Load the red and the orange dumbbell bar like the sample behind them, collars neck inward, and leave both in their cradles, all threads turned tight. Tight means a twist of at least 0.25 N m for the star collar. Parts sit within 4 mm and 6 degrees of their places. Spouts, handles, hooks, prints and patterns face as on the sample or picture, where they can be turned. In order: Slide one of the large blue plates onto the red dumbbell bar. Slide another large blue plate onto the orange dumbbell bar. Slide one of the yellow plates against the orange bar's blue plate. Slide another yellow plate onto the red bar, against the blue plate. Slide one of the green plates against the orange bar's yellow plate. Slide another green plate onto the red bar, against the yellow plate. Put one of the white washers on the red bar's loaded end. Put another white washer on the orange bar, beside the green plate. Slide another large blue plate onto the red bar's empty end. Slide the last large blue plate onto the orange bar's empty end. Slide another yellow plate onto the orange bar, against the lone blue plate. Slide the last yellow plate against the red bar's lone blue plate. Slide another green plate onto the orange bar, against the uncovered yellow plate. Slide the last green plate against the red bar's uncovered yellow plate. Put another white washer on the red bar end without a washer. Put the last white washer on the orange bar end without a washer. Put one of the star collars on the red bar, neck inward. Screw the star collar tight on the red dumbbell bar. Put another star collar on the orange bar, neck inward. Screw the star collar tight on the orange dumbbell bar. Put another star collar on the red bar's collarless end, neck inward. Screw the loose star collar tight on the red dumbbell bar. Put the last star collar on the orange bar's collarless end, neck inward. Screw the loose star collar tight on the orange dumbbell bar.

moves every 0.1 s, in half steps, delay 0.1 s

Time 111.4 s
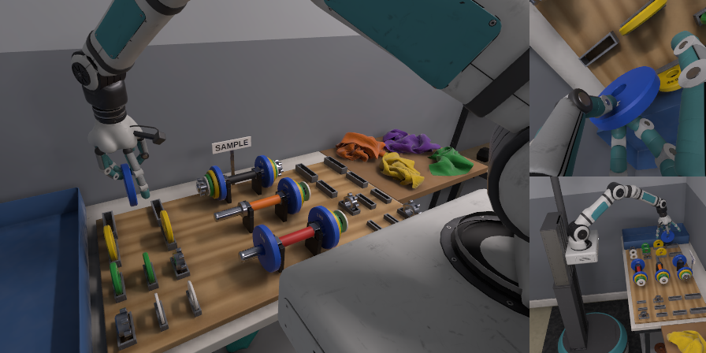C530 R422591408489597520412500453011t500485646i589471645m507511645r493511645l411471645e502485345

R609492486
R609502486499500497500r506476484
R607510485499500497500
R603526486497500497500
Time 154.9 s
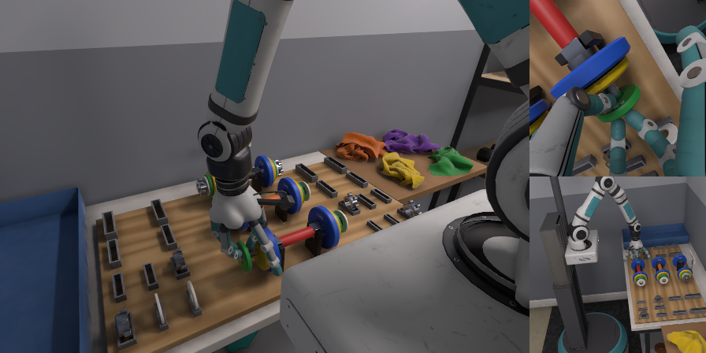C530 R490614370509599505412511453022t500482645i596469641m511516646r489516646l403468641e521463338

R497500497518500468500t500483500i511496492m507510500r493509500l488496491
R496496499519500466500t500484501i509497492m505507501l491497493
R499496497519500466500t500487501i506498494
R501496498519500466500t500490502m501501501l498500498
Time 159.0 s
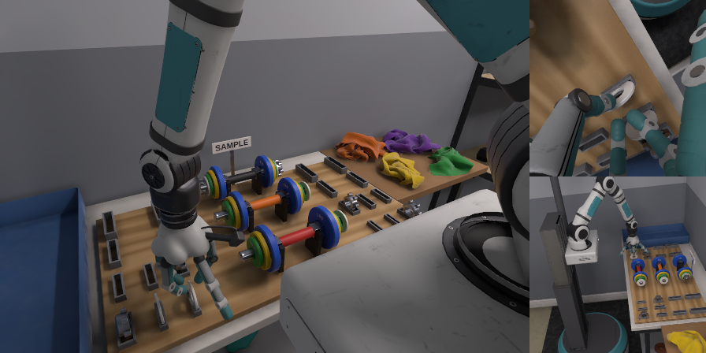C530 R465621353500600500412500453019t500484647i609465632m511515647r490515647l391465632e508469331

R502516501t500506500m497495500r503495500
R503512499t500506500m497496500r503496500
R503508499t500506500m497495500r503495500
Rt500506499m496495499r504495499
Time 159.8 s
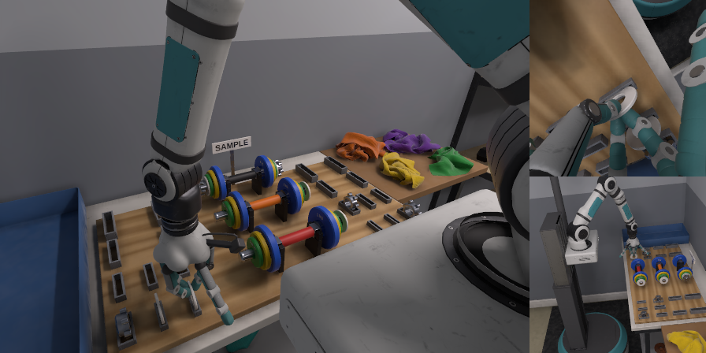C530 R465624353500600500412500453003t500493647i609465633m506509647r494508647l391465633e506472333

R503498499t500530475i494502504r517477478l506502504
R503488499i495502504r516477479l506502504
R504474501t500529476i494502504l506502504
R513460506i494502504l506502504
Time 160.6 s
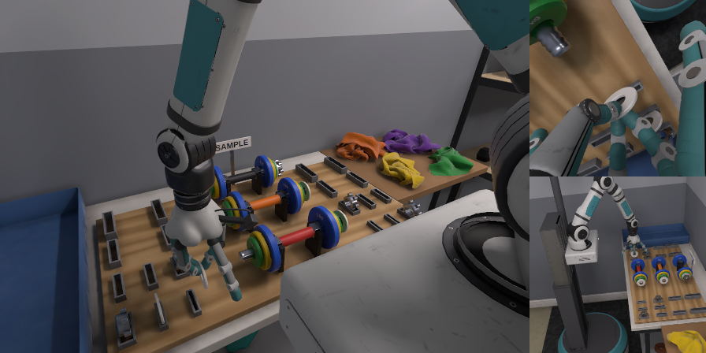C530 R473613359499600500412499453001t500494646i596469642m506508646r494508646l405469643e514464332

R569502549l502501501
R548508534i497501501l502501501
R528512519i497501501l502501501
R513510506
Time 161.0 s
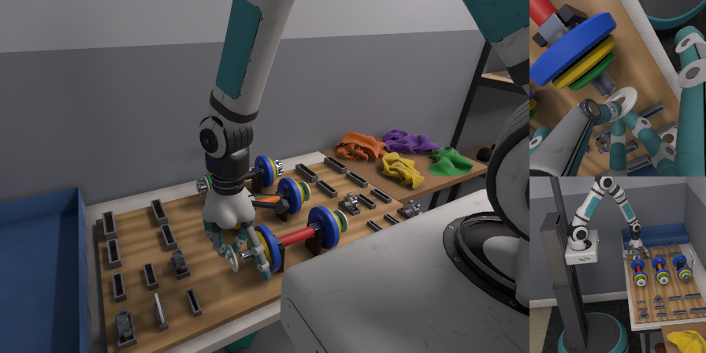C530 R485614368499600500412499453001t500494646i592470644m506508646r494508646l409471644e522462338

Ri498501501
hold
hold
R510502503
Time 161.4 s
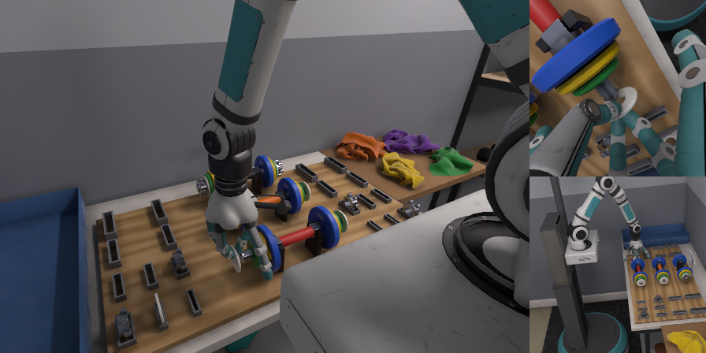C530 R486614368500600500412500453001t500494646i590471645m506508646r494508646l410471645e522463339

R515504507
R515502507
R513502506
R511502504
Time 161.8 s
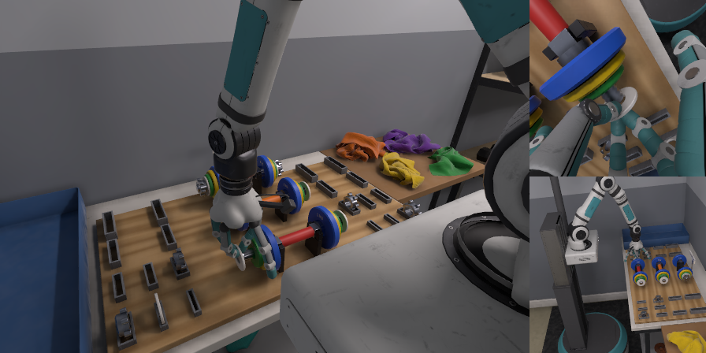C530 R488615370500600500412500453001t500494646i590471645m506508646r494508646l410471645e522463340

R510502503501500498500
R508500502506500487500
R506500502511500478500t500528477r516476478
R504502501509500484500
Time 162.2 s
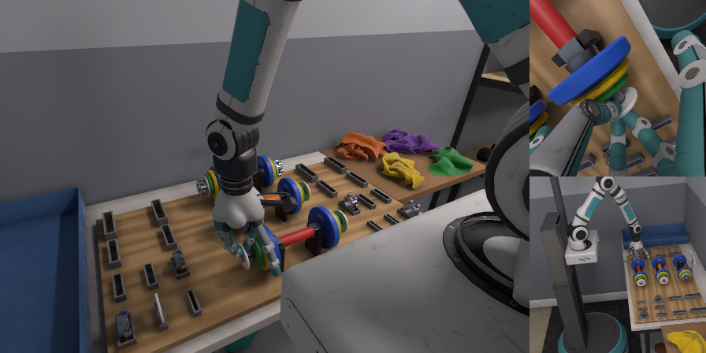C530 R490615370506600503412507453001t500494646i590471645m506508646r494508646l410471645e522463339

hold
hold
hold
hold
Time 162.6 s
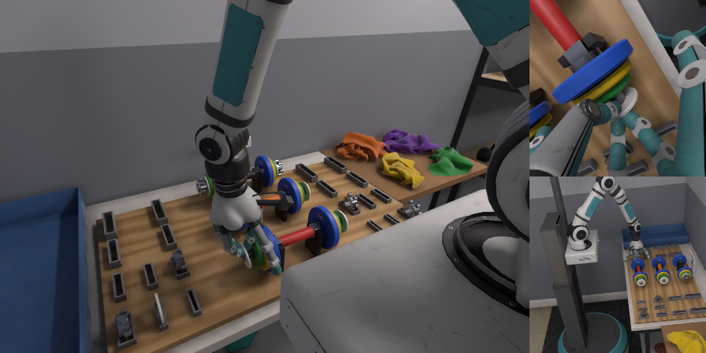C530 R490615371511599506412512454001t500494646i590471645m506508646r494508646l410471645e520464338

R501502498501500496500t500516490m492487491r509487491
R501500498505500491500t500501500m500499500r500499500
Rt500499500m500501500r500501500
R503498499
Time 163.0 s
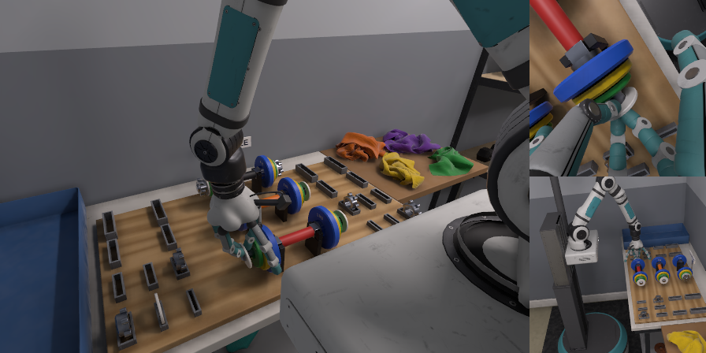C530 R490615371515599508413516454004t500492647i590471645m507509647r494509647l410471645e519464338

R503488499t500500499m500500499r500500499
R499476496t500500499m500500499r500500499
R480476483t500496499i502500499m502503499r498503499l498499499
R457484470499500504500t500490500i512496493m504506500r496506500l488496493
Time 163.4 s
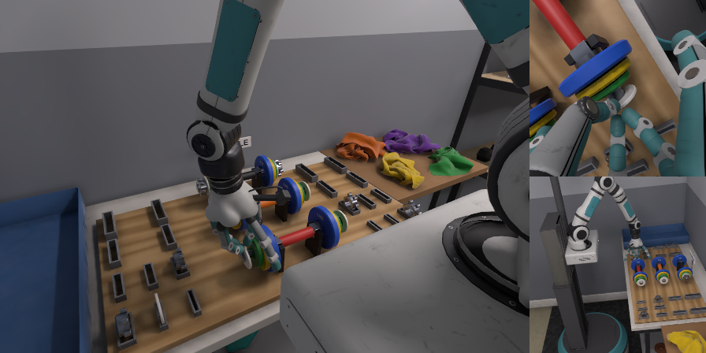C530 R489611370515599508413517454006t500491646i590471645m507510646r493510647l410471645e520462336

R436492457496500507500t500490500i516495491m505506500r496506500l485495491
R426498450495500509500i515495490m503504501l482494488
R424502447495500509500t500497500i512496491l488496491
R424502449495500511500i505498495l491497493
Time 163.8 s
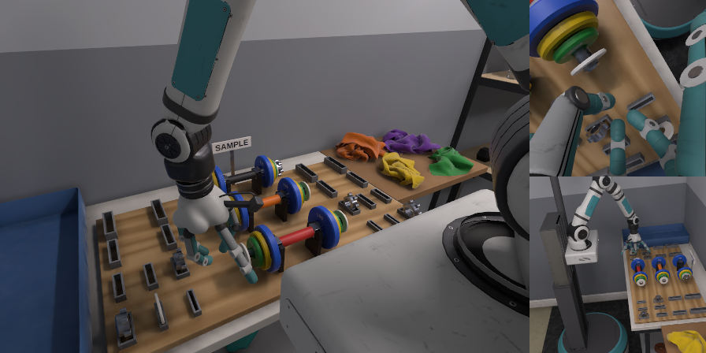C530 R474609360510599506412511453022t500481646i606466636m511516646r489516646l394466635e516462331

R424506449495500511500i508497493
R426514450495500511500l497499497
R436528455495500509500
R450540466496500507500
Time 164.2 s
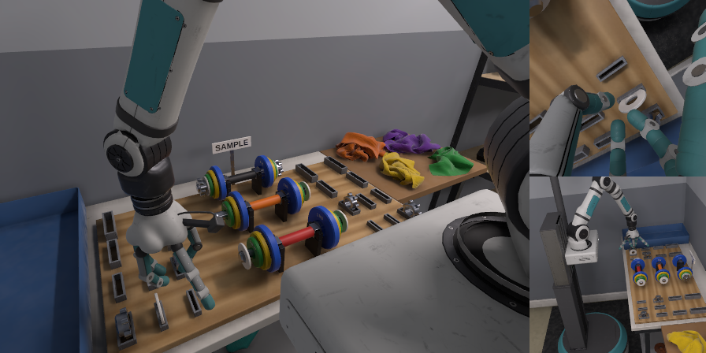C530 R457611349503600502412503453023t500481646i611464631m512516647r489516646l388464630e510466326

R470540480496500505500
R490532491i501500499
R501518498499500504500
hold
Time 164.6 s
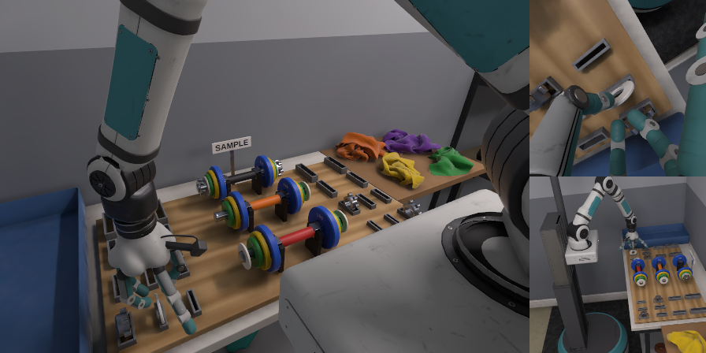C530 R451619345501600500412500453023t500481646i612464630m512516647r489516646l388464629e503472326

R504500499
hold
hold
hold
R502510501t500503500m498497499r502497500
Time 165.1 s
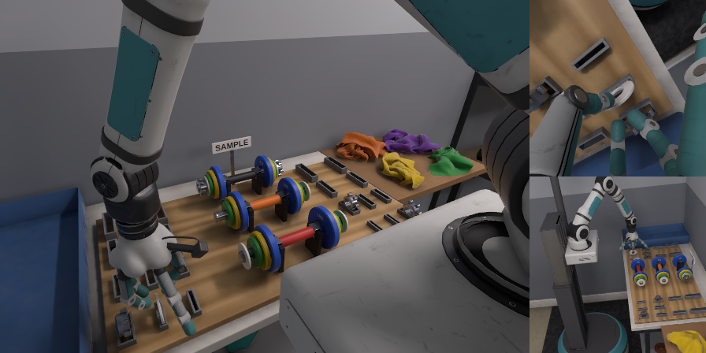C530 R451619345499600500412499453023t500481646i611464631m512516647r489516646l388464629e503472326

R502518501t500504500m497495499r503496500
R503520499t500504500m497496500
R503516499t500504500m497496500r503496500
R502510501t500504500m497496500r503496500
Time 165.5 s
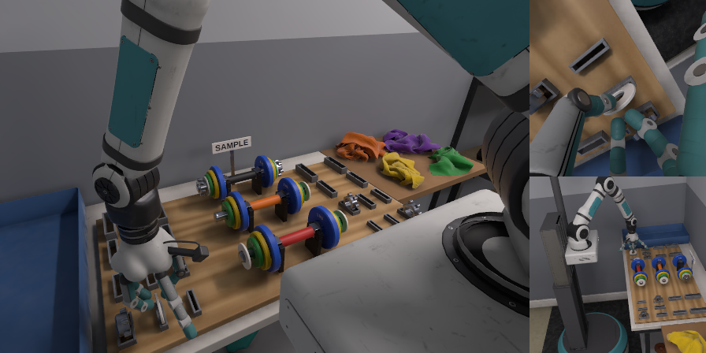C530 R451622345500600500412499453016t500484646i611464631m509513646r491513647l388464629e501474327

R502506501t500504500m497496500r503496500
R503504499t500504500m497496500r503496500
Rt500504500m497496500r503495500
Rt500505500m496495501r504495500
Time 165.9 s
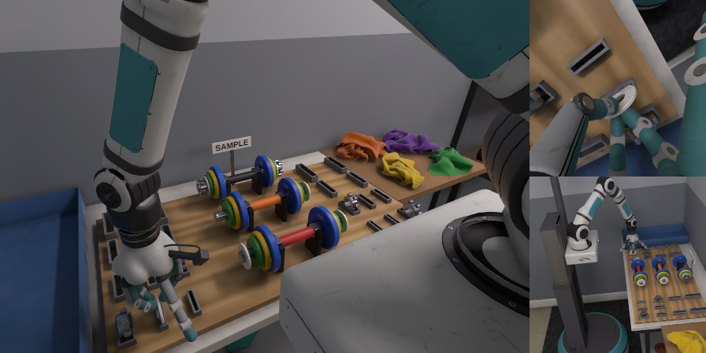C530 R451624346499600500412499453007t500489646i611464631m507509647r493509647l388464629e500475327

Rt500500499m496495501r505494501
Rt500512493i500500499m492490492r508490492l502501502
R503500499t500523483i497501502m486482482r514481482l505502505
R503488499t500531475i495502505m481477474r519476473l506502505
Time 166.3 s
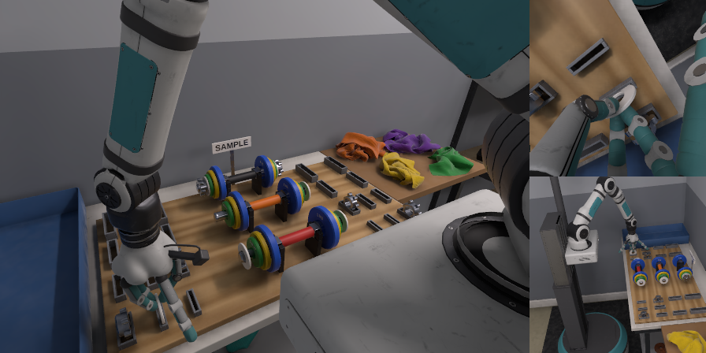C530 R451624345499600500412499453003t500489647i611464631m506506650r494507650l388464630e500475327

R504472501t500529476i494502505m482477476r518477475l506502505
R505454510t500528477i496501503m482476477r518475476l506502505
R509444526t500528478i496501503l506502505
R519448554i496501503l506502504
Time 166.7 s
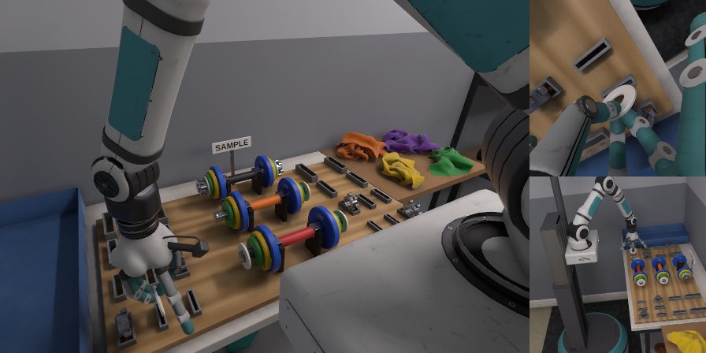C530 R451618346499600500412499453001t500493645i604466637m505507647r495507647l394466635e504471326

R526460579l506502504
R527474594l505501503
R530486597501500498500l506502504
R532496598
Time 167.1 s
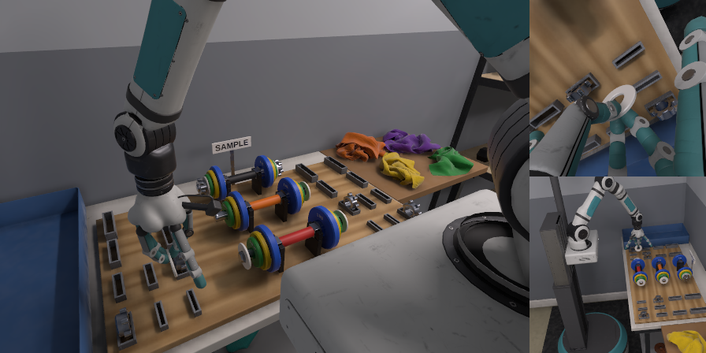C530 R456608362499600499412499453001t500493645i600467640m505507647r494507647l401468640e511467332

R532500598
R530504599
R530508599
R530514593
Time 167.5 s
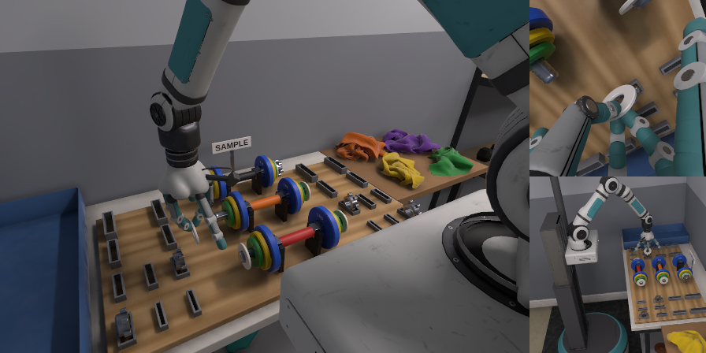C530 R462608384500600499412500453001t500493645i600468640m505507647r494507647l406470643e515470343

R527520582
R518526552
R509528524
R504518508
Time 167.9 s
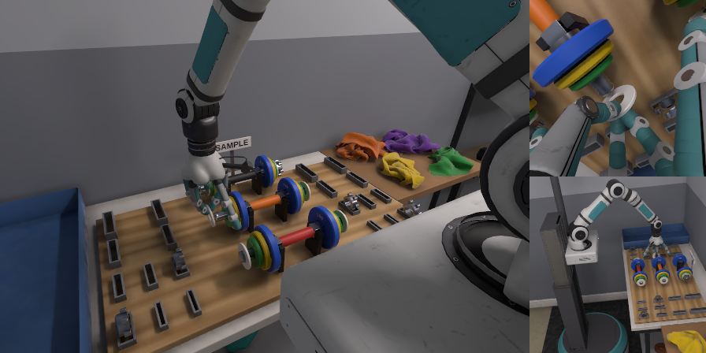C530 R468612402500600499412500453001t500493645i600468640m505507647r494507647l406470644e516476352

hold
hold
hold
hold
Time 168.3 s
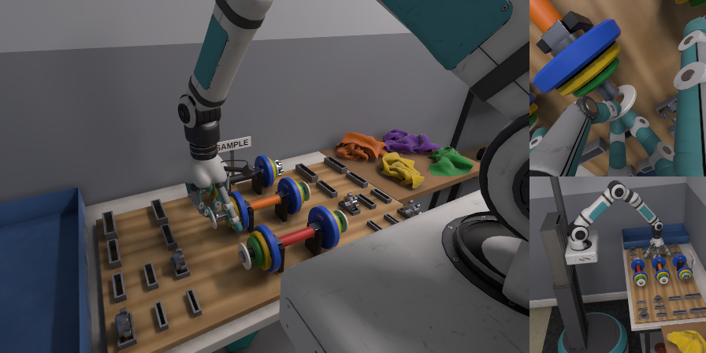C530 R468614403500600500412500453001t500493645i600468640m505507647r494507647l406470644e515478354

R506502500
R511504504
R513504504
R513502504
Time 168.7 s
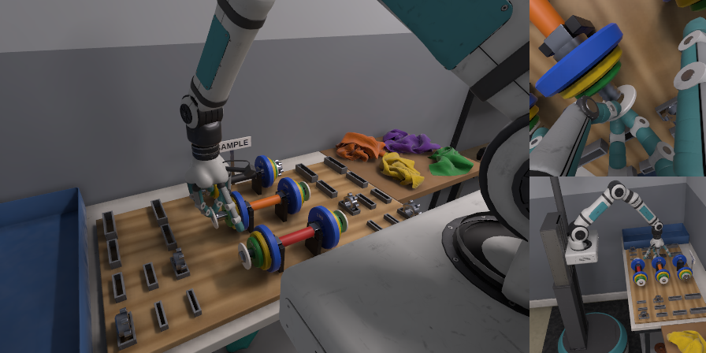C530 R469615403500600500412500453001t500493645i600468640m505507647r494507647l406470644e516478354

R511500504
R511500504501500498500
R510502503505500489500
R506502502510500480500
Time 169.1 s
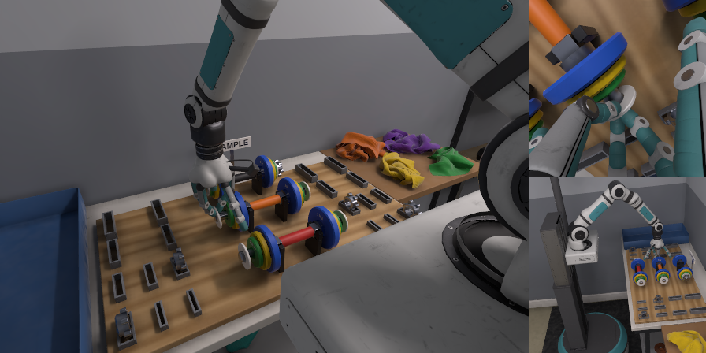C530 R471615404502600500412502453001t500493645i600468640m505507647r494507647l406470644e517477354

R502500501509500484500
hold
hold
hold
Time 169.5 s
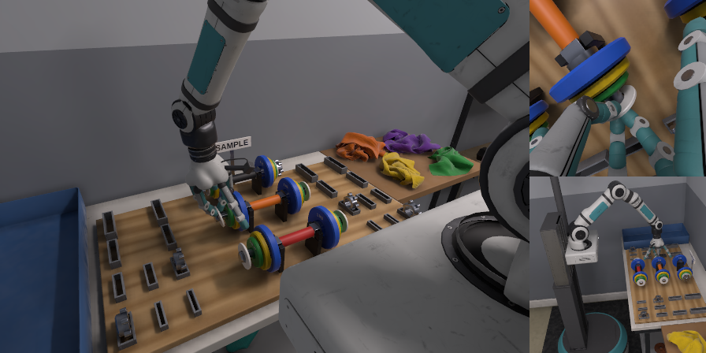C530 R472615405511599505412512454001t500493645i600468640m505507647r494507647l406470644e514479353

hold
hold
R503500499504500495500t500515490m490487490r510487490
R501500498505500491500t500501500m500499500r501500500
R501500498504500493500t500499500m500501500r499500500
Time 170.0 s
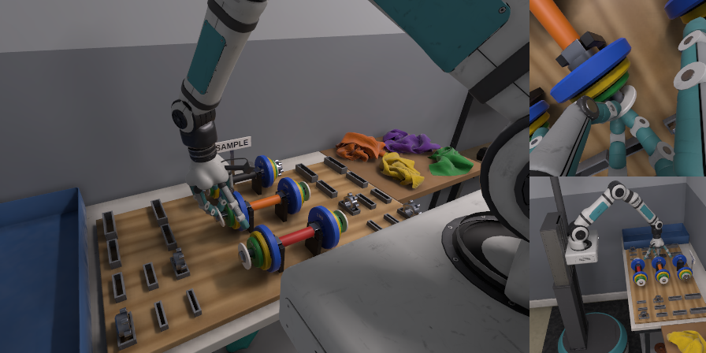C530 R472615405512599506412514454001t500493645i600468640m505507647r494507648l406470644e513479353

R503498499m500500499r500500499
R504490499t500500499m500500499r500500499
R503480499t500500499m500500499r500500499
R503466499t500496499i501500499m502503499r498503499l499500499
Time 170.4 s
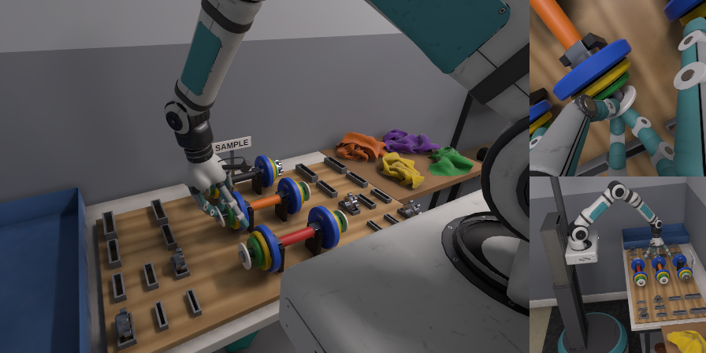C530 R472614405515599508413517454006t500490646i600468640m507509648r493509648l406470644e513479352

R503458499t500490500i506498495m504506499r496506499l490497493
R502458501t500487501i505498496m506509499r494509499l489496492
R502464501t500488502i512496490m506509500r494509500l487496491
R503480499t500494501m504506500r496506500l489496491
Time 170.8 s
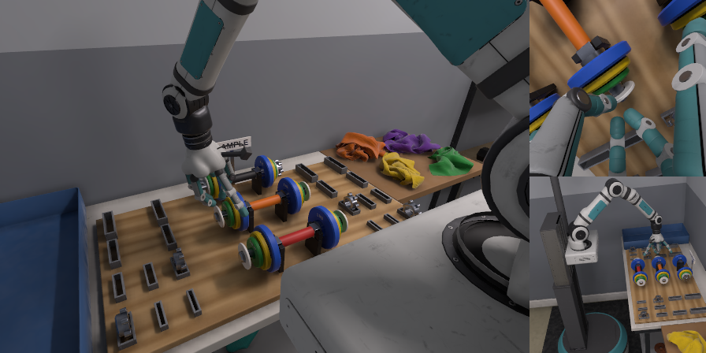C530 R472605404515599508413517454018t500482645i600467640m510513647r490514647l400468639e515474349

Ri508497493l492497493
Rl495498495
Rl497499497
Rt500498500i506498494m502502500r499502500
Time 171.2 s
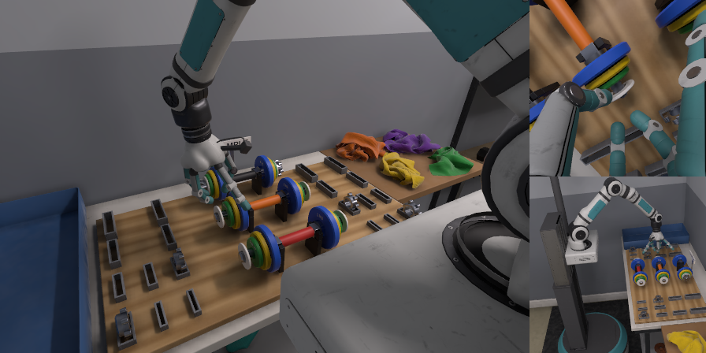C530 R472603404515599508413517454032t500476646i607465635m514519647r486519647l389464631e516473348

Rt500483500i499501501m505507499r495507499l511504508
Ri496502503m511515504r490515504l516505512
Rt500485500i486505510m511515504r489515504l516505511
Ri483505511m511515504r489515504l517505510
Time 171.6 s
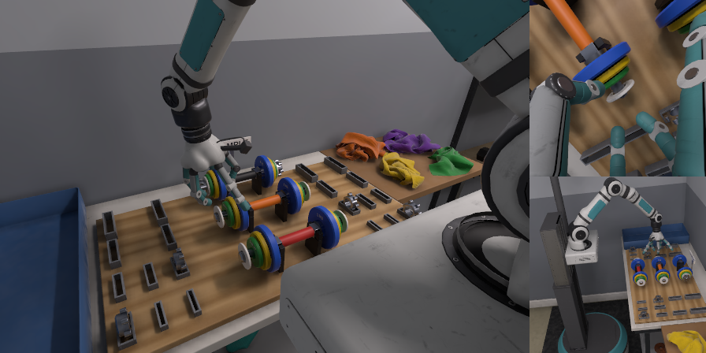C530 R472603404515599508413517454056t500462647i603467638m521528648r480528648l399467638e516473348

Ri483505510m511516502r488515502l518506509
Ri482506508m511516501r488516501l518506508
Ri482506507m511516500r489516500l518506506
Ri483506506m512516498r489516498l519506505
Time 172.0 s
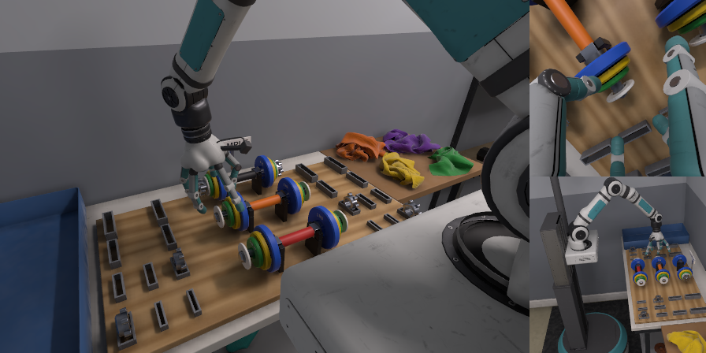C530 R472603404515599508413517454089t500457647i581473650m533546651r466546652l418473648e516473348

Ri485505504m512516497r489516497l519506504
Ri489504502m512516496r488516496l519506503
Ri494502501m511516495r489516495l519506501
Ri495502500m511515493r489515493l519506500
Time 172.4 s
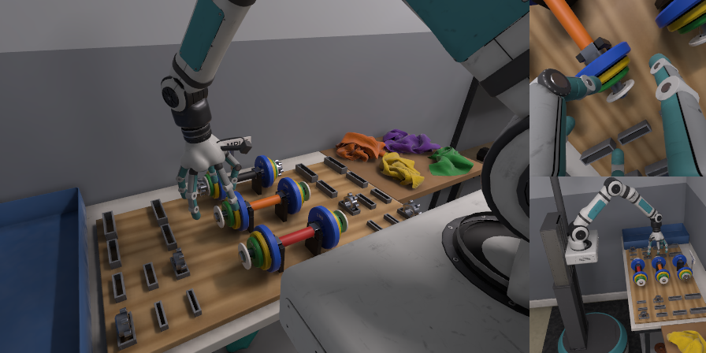C530 R472603404515599508413517454119t500457647i564479655m547565648r453565649l440481653e516473348

Ri494502500m511515492r489515492l515505499
R500498494m511515491r489515491l511504498
R495494484499500502500i494502500m511514490r489514490l508503498
R485492462496500505500i494502499m510513489r490513489l506502497
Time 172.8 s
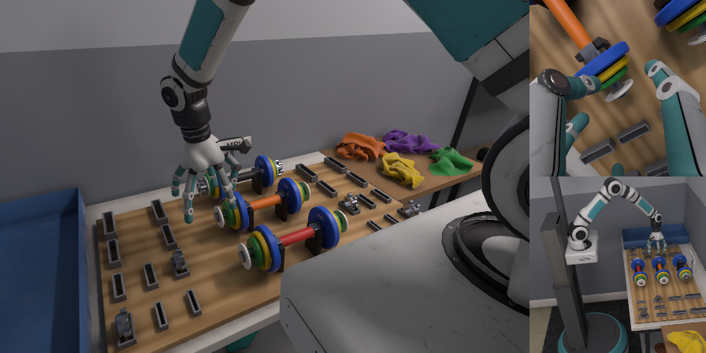C530 R471602404515599508413517454149t500457647i558481655m560583640r440583640l458486651e516472348

R471494437495500511500i494502499m507510491r492510491l506502497
R462498421493500515500i494502499l505502497
R460500414490500518500i494502499l504501497
R458500412487500521500i494502499
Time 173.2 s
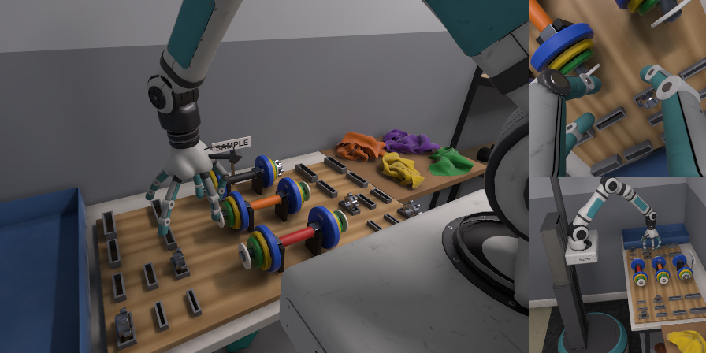C530 R464601389507600504412508453158t500457647i551484654m568594630r431594630l465489648e516469343

R459500410487500523500i494502498m501501499
R459502410487500523500i495502498
R459502410486500525500i495502498
R459506410486500525500i495502498
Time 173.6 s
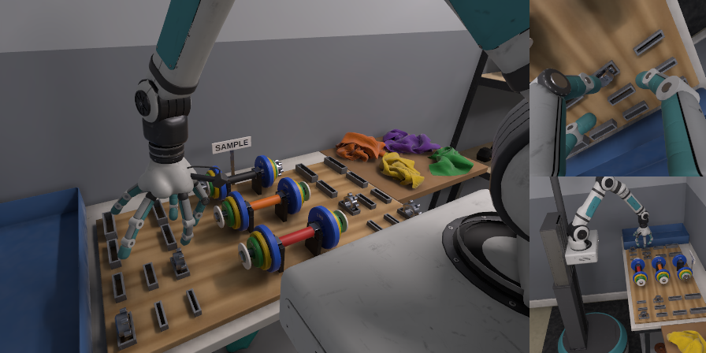C530 R453601369490599495412489454158t500457647i543486652m569595630r431594630l467489646e516465336

R458510412488500526500i495501497
R458522412488500524500i495501497
R460532414487500521500i495501497
R466548427488500519500i495502497
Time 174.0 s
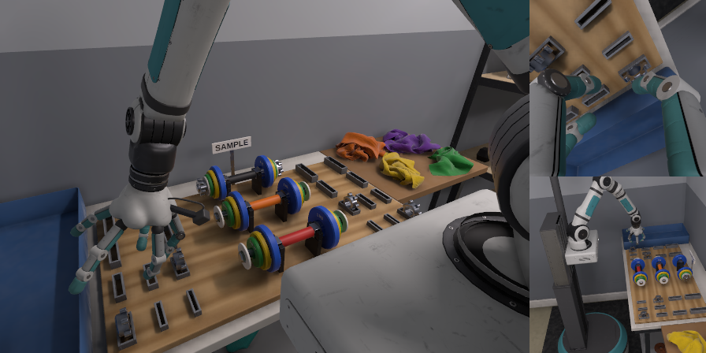C530 R443604349473595486416470456158t500457647i537488649m569595629r431594629l467489646e514464330

R474562444490500518500
R484560464494500513500i498501499
R494548486498500508500
R501528496
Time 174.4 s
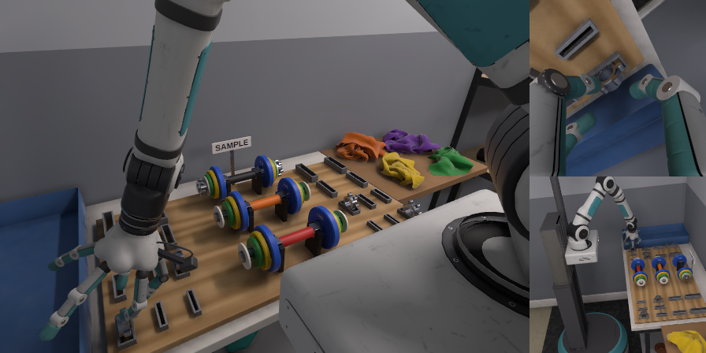C530 R437616339464591481419459458158t500457647i533489647m569595629r431594629l467489646e506471330

R504512499
hold
hold
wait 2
R503514499
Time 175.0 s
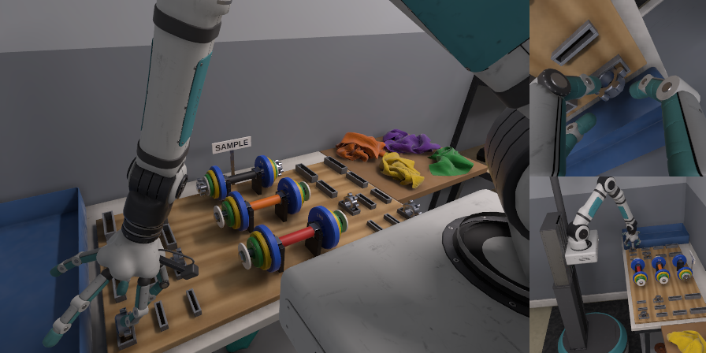C530 R437618339463591481420458458158t500457647i533489647m569595629r431594629l467489646e504473331

R503524497497498501500
R503528497
R504526499
R504518499
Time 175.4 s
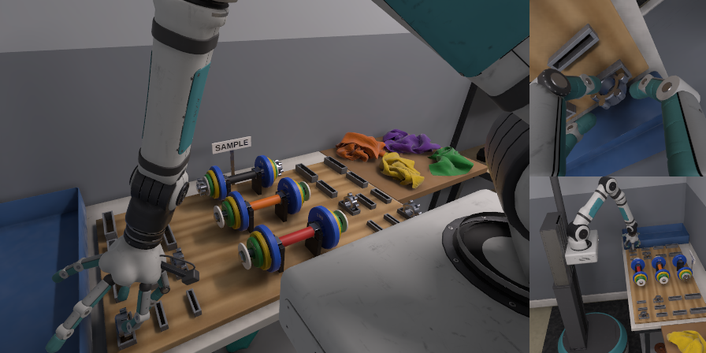C530 R437622338463590479420457458158t500457647i533489647m569595629r431594629l467489646e502476332

R503510499
R503506499
hold
hold
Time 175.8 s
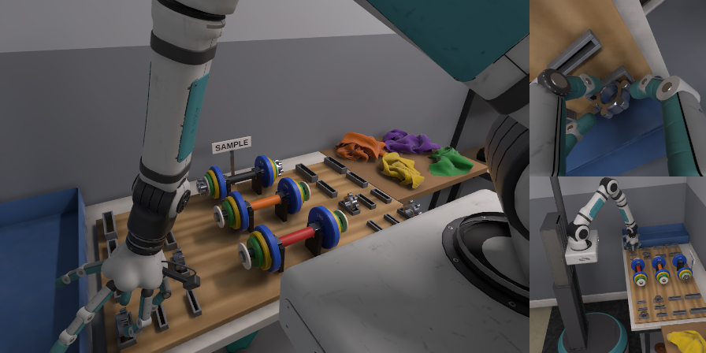C530 R437625338462590479420457458158t500457647i533489647m569595629r431594629l467489646e500478333

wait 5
Ri492502501l508503501
hold
Ri492502501
Ri492503501l508502501
Ri491503500l508502500
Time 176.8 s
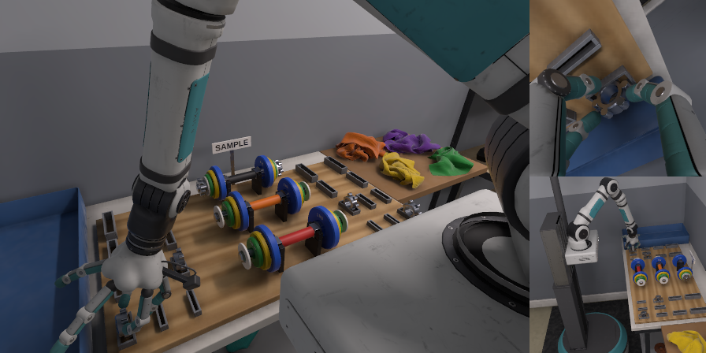C530 R437625338462590480420457458158t500457647i527491648m569595629r431594629l473492647e500478333

Ri490503499l509503499
R504502499i488504497l511503498
Ri487503495l511503497
Ri487503495l513502496
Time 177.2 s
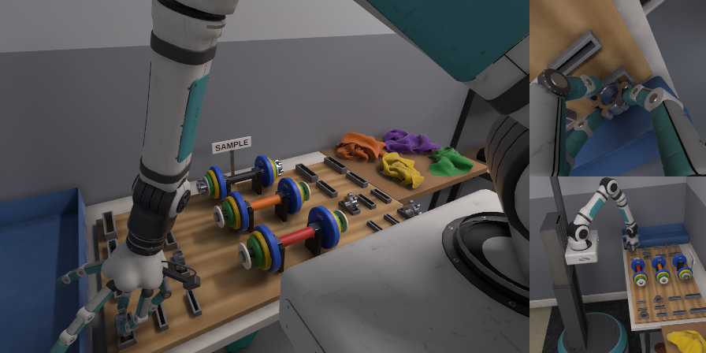C530 R437625338462590480420457458158t500457647i522494649m569595629r431594629l477494649e500478333

Ri487502495
hold
hold
R503486499
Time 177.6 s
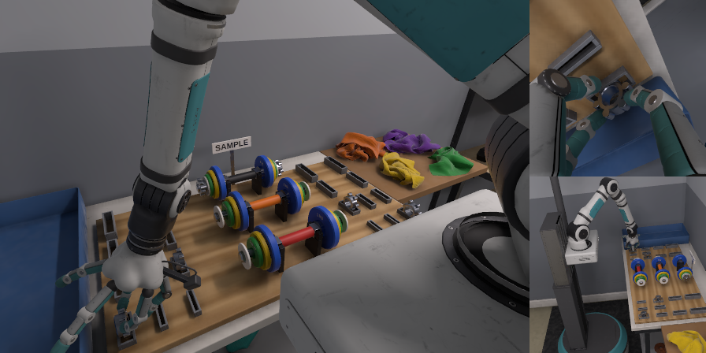C530 R437625338462590480420457458158t500457647i522495650m569595629r431594629l478495650e500478333

R504472499501504498500
R511468504498518493500
R519470508494532486500
R522472511491538481500
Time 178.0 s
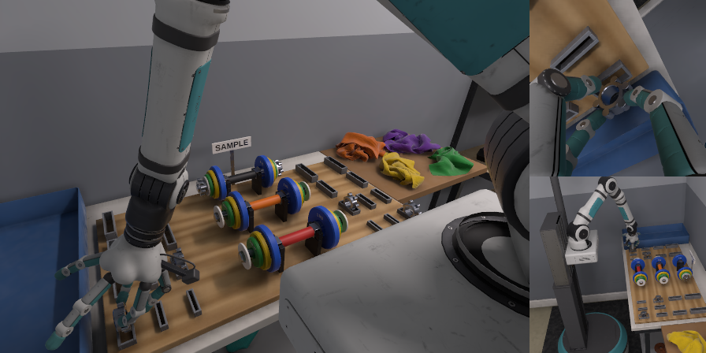C530 R438620339464591481417459463158t500457647i522495650m569595629r431594629l478494650e503474331

R524476512491540481500
R527484515493544481500
R529490515494548479500
R529494515494548479500
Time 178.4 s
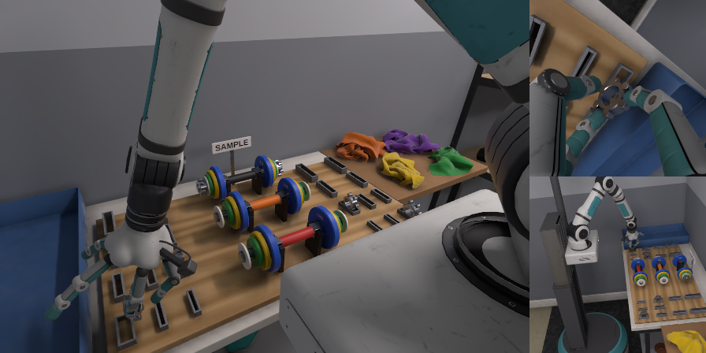C530 R443615342472595486405471493158t500457647i522495650m569595629r431594629l478494650e507469329

R527496515496550480500
R527496515498552479500
R527496515500554479500
R527496515502556482500
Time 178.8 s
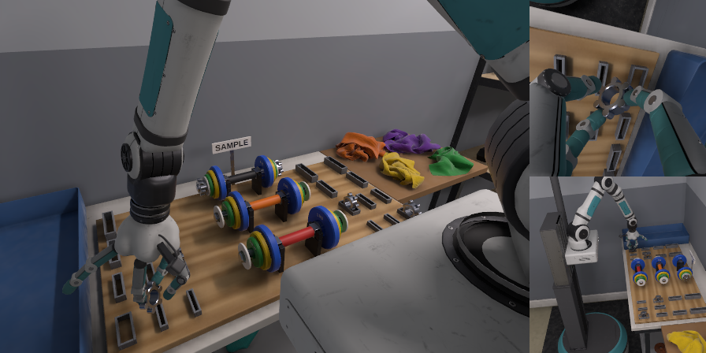C530 R449614346483598491406486530158t500457647i522495650m569595629r431594629l478494650e509467329

R527498515503558482500
R527500515504560480500
R527500515506562481500
R527500515510566482500
